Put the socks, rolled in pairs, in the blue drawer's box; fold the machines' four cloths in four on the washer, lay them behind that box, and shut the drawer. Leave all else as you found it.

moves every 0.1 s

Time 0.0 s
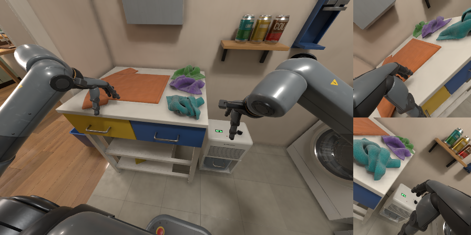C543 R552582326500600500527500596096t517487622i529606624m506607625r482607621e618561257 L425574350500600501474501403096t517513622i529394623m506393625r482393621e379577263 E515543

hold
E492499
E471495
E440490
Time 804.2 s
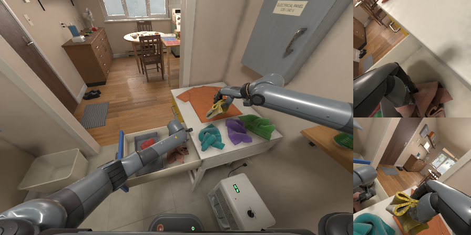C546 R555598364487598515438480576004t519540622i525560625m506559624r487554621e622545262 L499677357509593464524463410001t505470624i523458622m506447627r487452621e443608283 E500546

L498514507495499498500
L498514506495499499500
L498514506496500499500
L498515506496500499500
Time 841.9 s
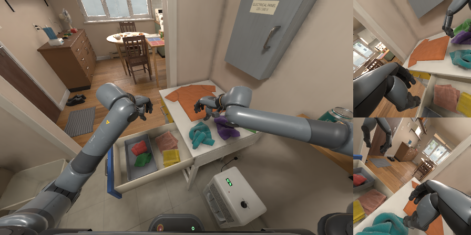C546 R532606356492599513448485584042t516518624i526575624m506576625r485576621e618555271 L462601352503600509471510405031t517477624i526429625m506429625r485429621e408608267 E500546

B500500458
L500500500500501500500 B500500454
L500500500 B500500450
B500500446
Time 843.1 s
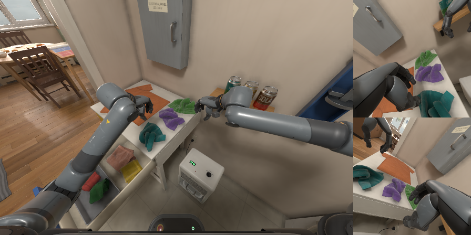C546 R532606356492599513448485584042t516518624i526575624m506576625r485576621e618555271 L462601352503600509470510405031t517477624i526429625m506429625r485429621e408608267 E500546

L501500500 B500500420
R501499499 B500500418
B500500416
B500500415
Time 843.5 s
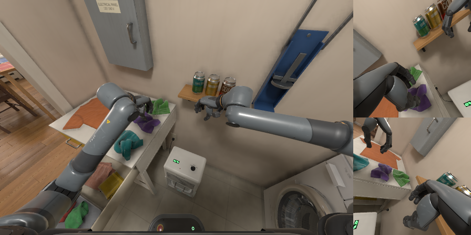C546 R533606356492599513448485584042t516518624i526575624m506576625r485576621e618555271 L463601352503600509470510405031t517477624i526429625m506429625r485429621e408608267 E500546

B500500414
R500500500 B500500413
B500500413
B500500413
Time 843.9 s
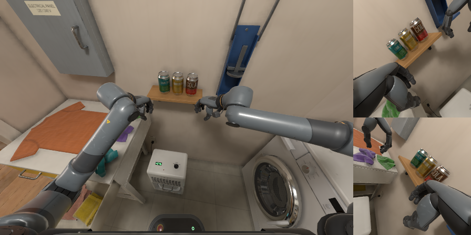C546 R533606356492599513448485584042t516518624i526575624m506576625r485576621e618555271 L463601352503600509470510405031t517477624i526429625m506429625r485429621e408608267 E500546

B500500413
B500500413
B500500413
B500500414
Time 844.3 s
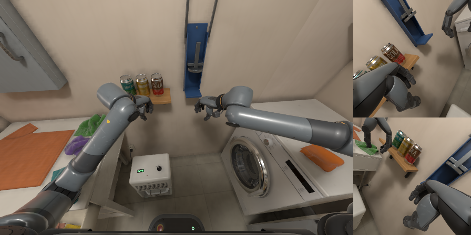C546 R533606356492599513448485584042t516518624i526575624m506576625r485576621e618555271 L463601352503600509470510405031t517477624i526429625m506429625r485429621e408608267 E500546

B500500416
B500500417
B500500419
B500500420
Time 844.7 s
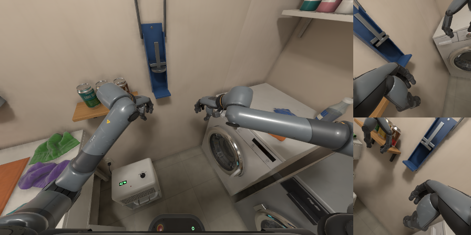C546 R533606356492599513448485584042t516518624i526575624m506576625r485576621e620555267 L463601352503600509470510405031t517477624i526429625m506429625r485429621e410608270 E500546

B500500423
B500500425
B500500428
B500500430
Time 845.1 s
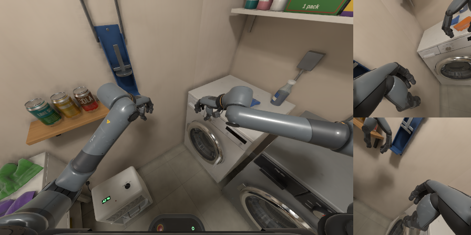C546 R533606356492599513448485584042t516518624i526575624m506576625r485576621e618555271 L463601352503600509470510405031t517477624i526429625m506429625r485429621e408608267 E500546

R499500500 B500500433
B500500436
L499500499 B500500440
B500500444
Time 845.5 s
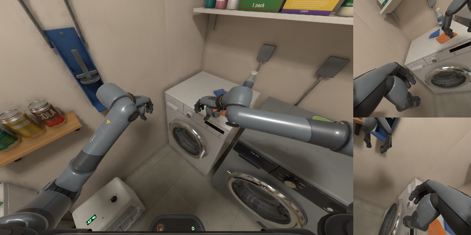C546 R532606356492599513448485584042t516518624i526575624m506576625r485576621e618555271 L462601352503600509470510405031t517477624i526429625m506429625r485429621e408608267 E500546

B500500448
B500500452
B500500455
B500500459
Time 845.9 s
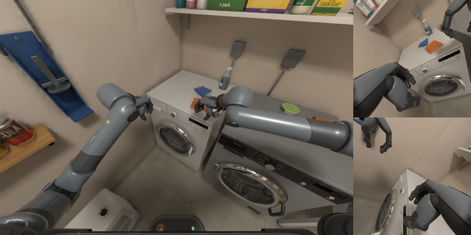C546 R532606356492599513448485584042t516518624i526575624m506576625r485576621e618555271 L462601352503600509470510405031t517477624i526429625m506429625r485429621e408608267 E500546

R499500500 B500500463
L499500500 B500500468
B500500473
B500500477
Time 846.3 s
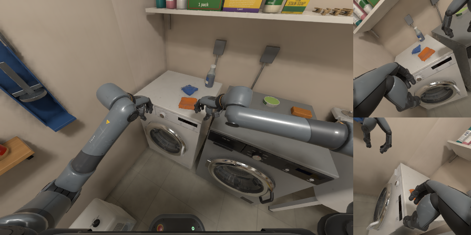C546 R532606356492599513448485584042t516518624i526575624m506576625r485576621e618555271 L462601352503600509470510405031t517477624i526429625m506429625r485429621e408608267 E500546

B500500481
B500500486
R499500500 L499499499 B500500491
B500500496
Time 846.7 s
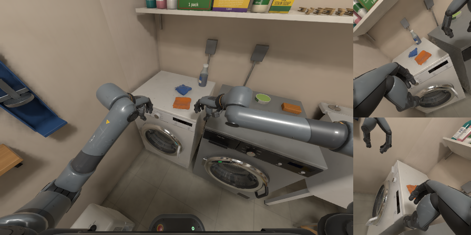C546 R532606356492599513448485584042t516518624i526575624m506576625r485576621e618555271 L462601352503600509470510405031t517477624i526429625m506429625r485429621e408608267 E500546

L499500500 B504500499
B513500500
R500500501 B525500501
B537500501
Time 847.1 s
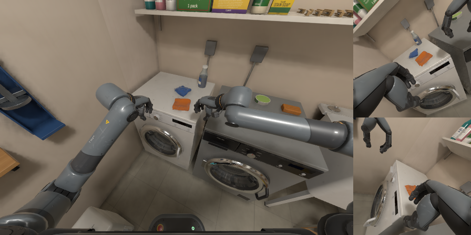C545 R532605356492599513448485584042t516518624i526575624m506576625r485576621e618555273 L462600353503599510470510405031t517477624i526429625m506429625r485429621e408608269 E500546

B548500501
B556500500
B561500500
B562500500
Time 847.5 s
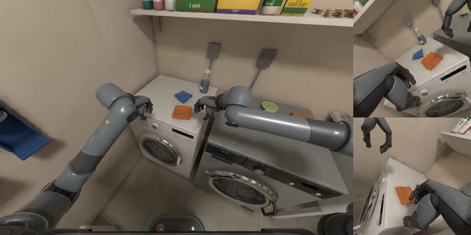C546 R532606356492599513448485584042t516518624i526575624m506576625r485576621e618555271 L462601352503600509470510405031t517477624i526429625m506429625r485429621e408608267 E500546

B562500501
B559500501
B553500500
B544500500
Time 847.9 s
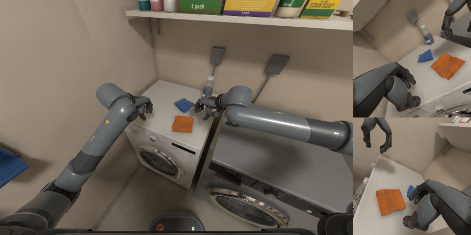C546 R532606356492599513448485584042t516518624i526575624m506576625r485576621e618555270 L462601352503600509470509405031t517477624i526429625m506429625r485429621e408608266 E500546

B534500500
B522500500
B509500500
hold
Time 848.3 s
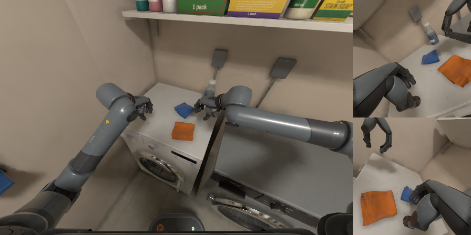C546 R532606355492599512448485584042t516518624i526575624m506576625r485576621e618555270 L462601352503600509470509405031t517477624i526429625m506429625r485429621e408608266 E500546

hold
hold
hold
hold
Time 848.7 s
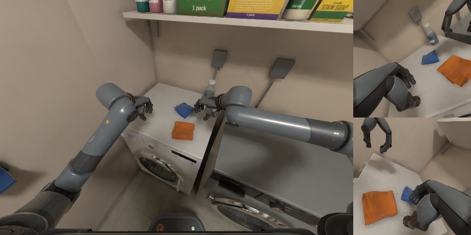C546 R532605356492599513448485584042t516518624i526575624m506576625r485576621e618555271 L462600352503600509470510405031t517477624i526429625m506429625r485429621e408608267 E500546

hold
hold
R497504510498497498500t500498500i500502500m500501500r500502500
R494509522496494497500t500495500i501506500m500505500r500505500
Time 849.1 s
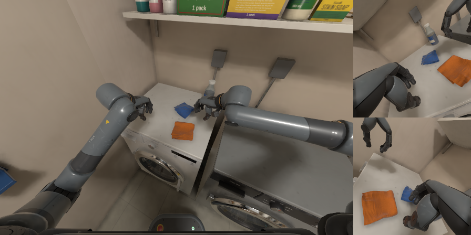C545 R532606358493599512447487584042t516517624i526576624m506576625r485576621e617555274 L462600352503600509470510405031t517477624i526429625m506429625r485429621e408608268 E500546

R491510527496493496500
R491510527496493496500
R492509526496492496500i500501500
R493509525496492496500
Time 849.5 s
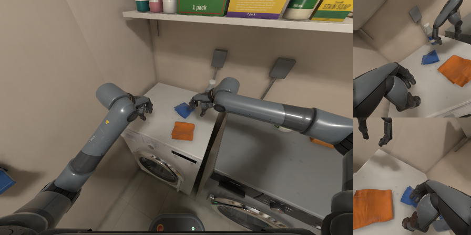C546 R528611369498600504437496577052t516513624i527581624m506581625r484581621e608557285 L462601352503600509470510405031t517477624i526429625m506429625r485429621e408608267 E500546

R492509525497493497500
R492509526497493497500
R492510526496493496500
R492510525496493496500
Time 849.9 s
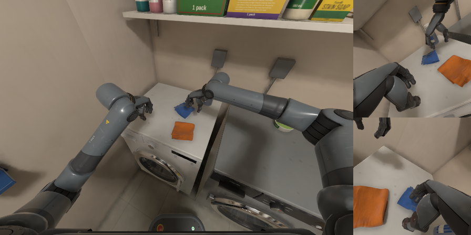C546 R525616380504600497429505570052t516513624i527581624m506581625r484581621e597559295 L462601352503600509470510405031t517477624i526429625m506429625r485429621e408608267 E500546

R492510525497493496500
R492510524497494496500
R494513518498496497500e472501514
R496517511
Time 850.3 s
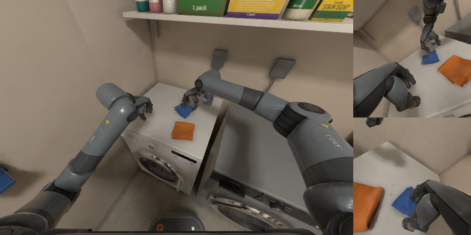C546 R522621389509599492423512562052t516513624i527581624m506581625r484581621e583561303 L462601352503600509470510405031t517477624i526429625m506429625r485429621e408608267 E500546

R498518508
R499519507
R498518508
R497518507
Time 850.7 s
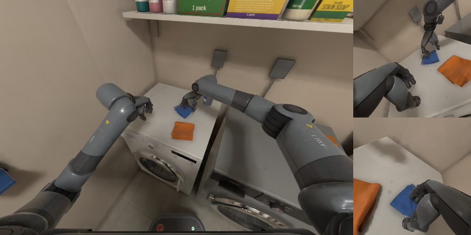C546 R521629393509599492423512562052t516513624i527581624m506581625r484581621e577564305 L462601352503600509470510405031t517477624i526429625m506429625r485429621e408608267 E500546

R498515504
R500512501
R501511500
R500511500
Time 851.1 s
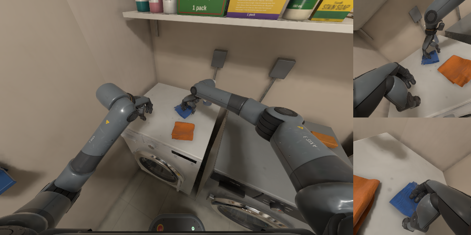C546 R521635394509599493423512563052t516513624i527581624m506581625r484581621e574567305 L462601352503600509470510405031t517477624i526429625m506429625r485429621e408608267 E500546

hold
R500502500
hold
hold
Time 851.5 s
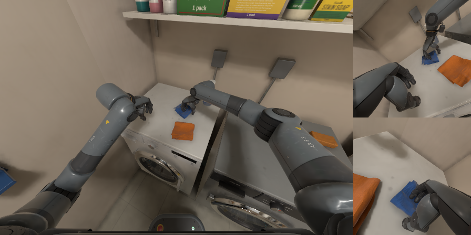C546 R521637394509599493423512563052t516513624i527581624m506581625r484581621e574568305 L462601352503600509470510405031t517477624i526429625m506429625r485429621e408608267 E500546

R506501497500499500500
R512501495500498500500
R515501494500498500500i500500501
R516501493500498500500
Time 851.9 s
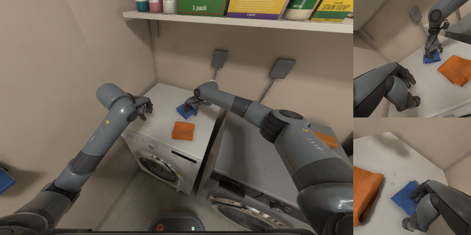C546 R525637392509599494421511561052t516513624i527582625m506581625r484581621e578568304 L462601352503600509470510405031t517477624i526429625m506429625r485429621e408608267 E500546

R515500493500497500500
R514501494499497500500
R514501494499497500500e511496496
R514501494500497500500
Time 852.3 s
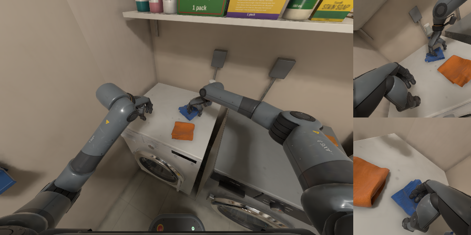C546 R532637389509599494419511557052t516513624i527582625m506581625r484581621e584568301 L462601352503600509470510405031t517477624i526429625m506429625r485429621e408608267 E500546

R515500494500498499500i500499499
R515500494499498499500
R515501494499497500500i500499499
R514500494500497500500
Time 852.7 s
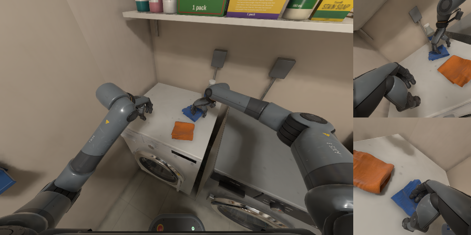C546 R538637386510599494416511554052t516513624i527581624m506581625r484581621e589567299 L462600352503600509470510405031t517477624i526429625m506429625r485429621e408608267 E500546

R513500494500498500500
R513500494500498501500
R513501493500498501500
R514501494501498501500
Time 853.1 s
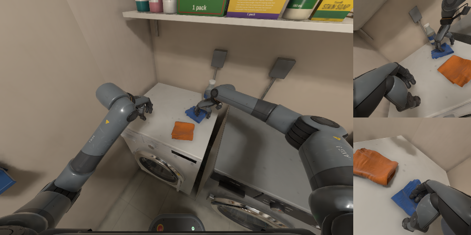C546 R544637383509599495415510551052t516513624i527581624m506581625r484581621e593567296 L462600352503600509470510405031t517477624i526429625m506429625r485429621e408608267 E500546

R513500494501498501500
R513500494500498500500m500500499
R513500494500498500500i500500501
R513501494500497501500
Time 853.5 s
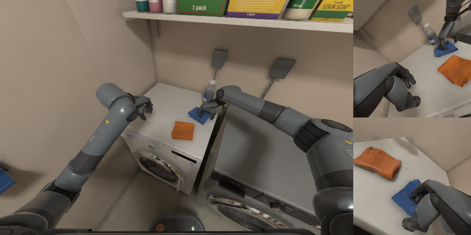C546 R549637381508600496413509548052t516513624i527581625m506581624r484581621e598567293 L462600352503600509470510405031t517477624i526429625m506429625r485429621e408608267 E500546

R513501494i500500501
R513501494500498501500m500500501
R513500494501498501500
R513501494501498501500t501501500i500500499r500499500
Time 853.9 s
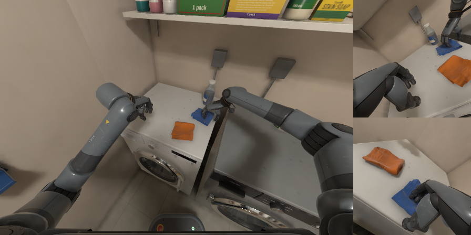C546 R555637379507600497411507546052t516513624i527581625m506581625r484581621e602567290 L462600352503600509470510405031t517477624i526429625m506429625r485429621e408608267 E500546

R510502495501499503500t501500500i500499499r500500499e508498492
R507502497503499506500
R505503497504499508500r500501500
R506502498504500508500
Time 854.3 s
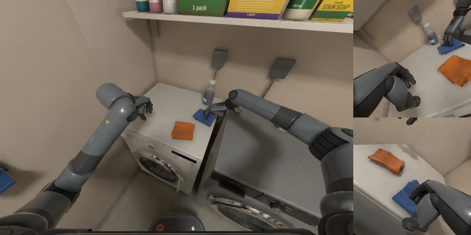C546 R558638377497600502410496544052t517513624i527581624m506581625r484581621e605568286 L462601352503600509470510405031t517477624i526429625m506429625r485429621e408608267 E500546

R504501499
hold
R499500500
hold
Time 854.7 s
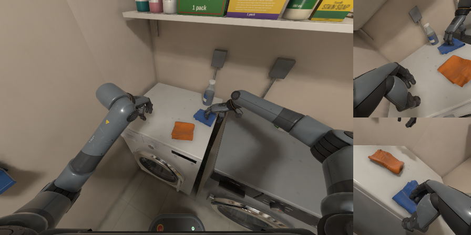C546 R558638377495600503411494544052t517513624i527581624m506581625r484581621e606569284 L462601352503600509470510405031t517477624i526429625m506429625r485429621e408608267 E500546

hold
hold
R502501499502500505500
R503503499504500509500i500500501
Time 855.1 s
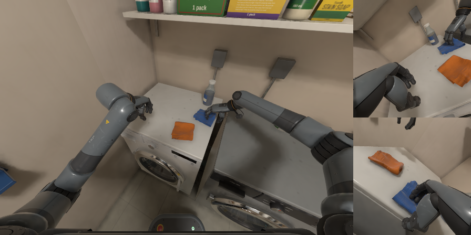C546 R559639376490599505411489544052t517513624i527581624m506581625r484581621e607570284 L462601352503600509470510405031t517477624i526429625m506429625r485429621e408608267 E500546

R504504499505500510500
R503504499506500511500
R503504498506500511500
R503504498506500511500
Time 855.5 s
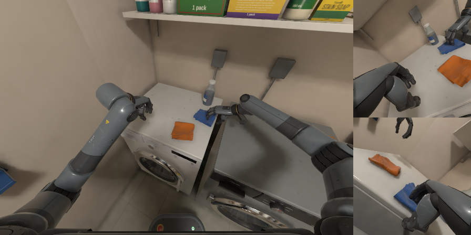C546 R559640376476596513414473543052t517513624i527581625m506581625r484581621e608576279 L462601352503600509470510405031t517477624i526429625m506429625r485429621e408608267 E500546

R503504499506500512500i500500499
R503504499505500512500t500502500i500498499m500497500r500497500
R504503499504500509500t500505500i500497500m500498500r501493500
R504501499503500506500t500502500i500498500m500498500r500498500
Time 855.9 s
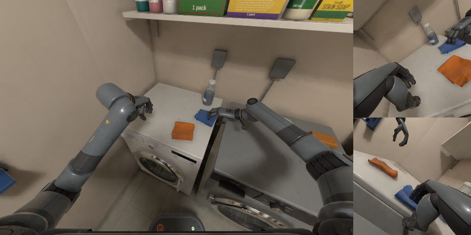C546 R560642376460589521420455540047t517515624i526579625m506579625r485577621e607582276 L462601352503600509470510405031t517477624i526429625m506429625r485429621e408608267 E500546

R503500498502500504500r500495500
R504500498502500504500t500506499i500496499m500497499r500496500
R504500498502500504500t500501500i500498500m500497500r500498500
R503500499501500503500t500504500i500495500m500495500r500496500
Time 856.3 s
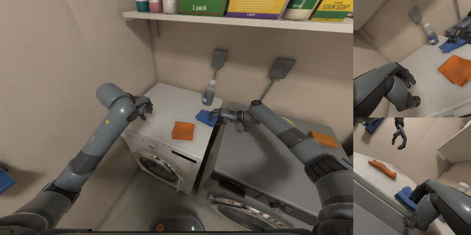C546 R562641375455586523423449538042t517518623i526576624m506577625r485574621e606585275 L462601352503600509470510405031t517477624i526429625m506429625r485429621e408608267 E500546

R503500499501500504500t500503500i500496500m500495500
R503500498502500504500i500495500m500495500e500501499
R502500498t500501500i500499500m500499500r500498500
R501499500t500505500i500498500m500498500r500496500
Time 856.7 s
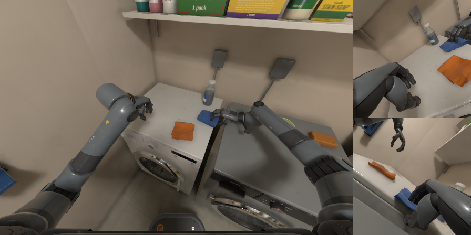C546 R563641375451584525425445537035t517521623i526572624m506573625r485571621e606585274 L462601352503600509470510405031t517477624i526429625m506429625r485429621e408608267 E500546

Rt499500500r500500499
Rt500503500i500498500r500497500
Rt500509498i500494499m500496499r500496500
Rt500502500i500499500m500499500r500499500
Rt500498500i500501500r500503500
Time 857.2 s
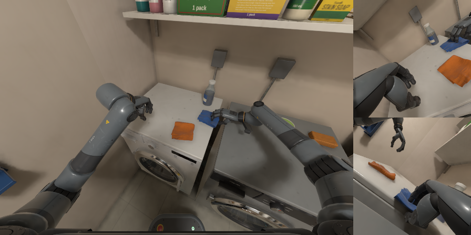C546 R563641375451584525425445537024t517528622i525568624m506569624r486567621e606585274 L462601352503600509470510405031t517477624i526429625m506429625r485429621e408608267 E500546

Rt500495501
Rm500501500
hold
R500500500501500501500r500497500
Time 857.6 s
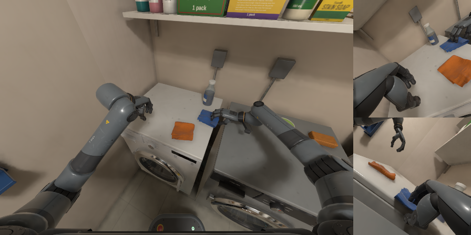C546 R563641375451584525425445537031t517523623i526571624m506571624r485571621e606585274 L462601352503600509470510405031t517477624i526429625m506429625r485429621e408608267 E500546

R502499499501500502500t500505500i500498500m500498500r500495500
R503499498501500502500t500502500i500499500m500499500r500498500
R503499499501500502500t500505500i500496500m500495500r500497500
R503499499t500504500i500496500m500495500r500495500
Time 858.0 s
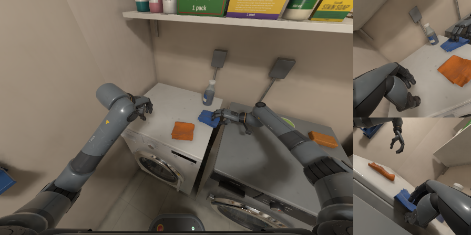C546 R563641374448582526427442536025t517527623i525568624m506568625r486567621e606586274 L462601352503600509470510405031t517477624i526429625m506429625r485429621e408608267 E500546

R503498498501500502500m500495500
R503497498501500502500t500503500i500496500m500495500r500495500
R502498499501500502500t500503500i500496500m500495500r500496500
R502498500501500502500t500504500i500496500m500495500r500495500
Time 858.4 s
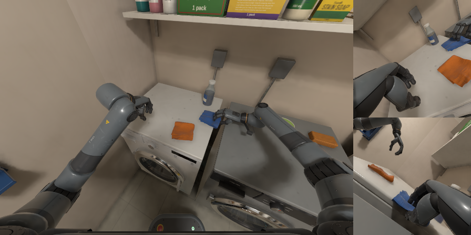C546 R564640374446580527429440535015t517531623i525563624m506562625r486560621e606587273 L462601352503600509470510405031t517477624i526429625m506429625r485429621e408608267 E500546

R501498500t500504500i500496500m500495500r500494500
Rt500504500i500496500m500495500r500494500
Rt500504500i500496500m500495500r501494500
R500499499t500505500i500495500m500494500r501494500
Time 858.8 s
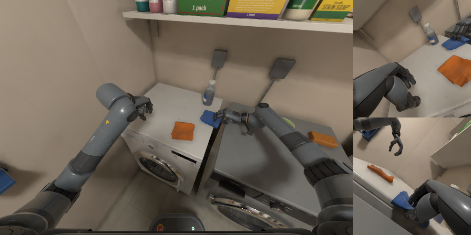C546 R565639374446579527429439535007t517534624i525559625m506556625r487554621e606587273 L462601352503600509470510405031t517477624i526429625m506429625r485429621e408608267 E500546

Rt500505500i500495500m500494500r501494500
Rt500505500i500495500m500494500r500495499
Rt500506500i499494500m500493499
Rt500507499i499493499
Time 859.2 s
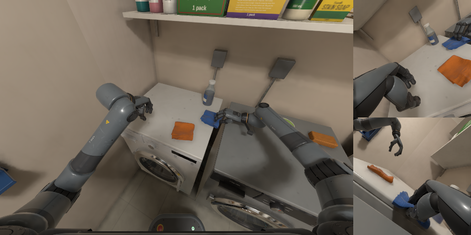C546 R565639374446579527429439535002t517535625i524556626m506553627r487548621e607587273 L462601352503600509470510405031t517477624i526429625m506429625r485429621e408608267 E500546

Rt500503499i499492499m500496498r500499500
Rt500510497i500494498m500495497
Rt501518494i499491496m500492496
Rt502525492i499488495m500491496
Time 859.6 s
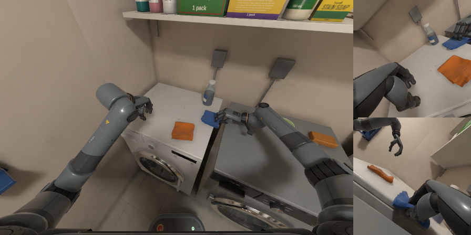C546 R565639374446579527429439535001t516535625i524553625m506553626r487548621e607587273 L462601352503600509470510405031t517477624i526429625m506429625r485429621e408608267 E500546

Rt503527490i499487494m500490495
Ri499487495
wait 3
R499494500499500499500
R499486500499500498500
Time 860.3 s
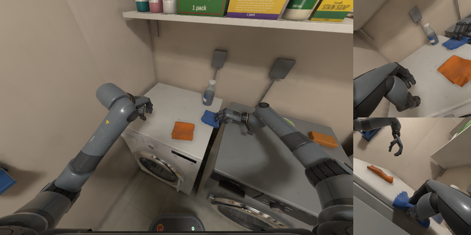C546 R565638374446580527429440536000t517536625i524553625m506553627r487548621e607586272 L462601352503600509470510405031t517477624i526429625m506429625r485429621e408608267 E500546

R498482500499500498500
R497482500499500498500
R495481501498500497500
R493479502498500496500
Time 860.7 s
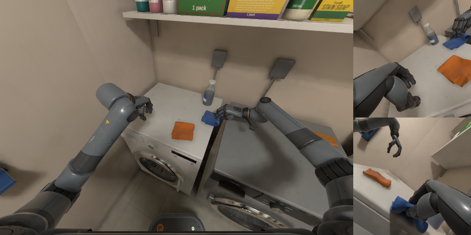C546 R564630374449582525426443537000t517536625i524553625m506553627r487547621e610582271 L462601352503600509470510405031t517477624i526429625m506429625r485429621e408608267 E500546

R490479502498500496500
R489479502498500496500e506483503
R488479502498500495500e506480504
R485480501498499495500
